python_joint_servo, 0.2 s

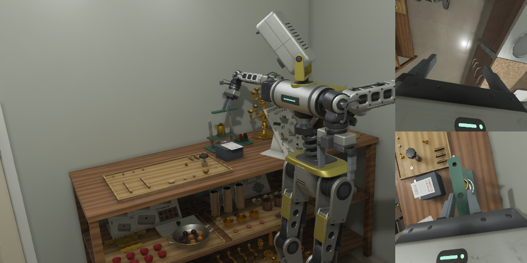R joints 94 133 -87 59 -67 85 -74, 22 -735 240, 50 0 -87, -1 -100 0, 28. L joints 33 114 -30 118 110 -86 15, 286 442 299, 0 0 -100, 0 100 0, 110. Torso joints 486. Base. Camera 1090 1279 774, -38 -88 -28, -90 42 -9
right.servo_j([1.649, 2.329, -1.524, 1.034, -1.169, 1.489, -1.298])
right.gripper.move(0.028)
left.servo_j([0.581, 1.990, -0.521, 2.067, 1.923, -1.492, 0.259])
left.gripper.move(0.110)
torso.move(0.486)
base.move(0.000, 0.000, 0.000)

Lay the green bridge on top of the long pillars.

right.servo_j([1.649, 2.325, -1.528, 1.064, -1.168, 1.472, -1.270])
right.gripper.move(0.017)
left.servo_j([0.585, 1.993, -0.526, 2.067, 1.925, -1.491, 0.257])
base.move(0.001, 0.000, 0.000)
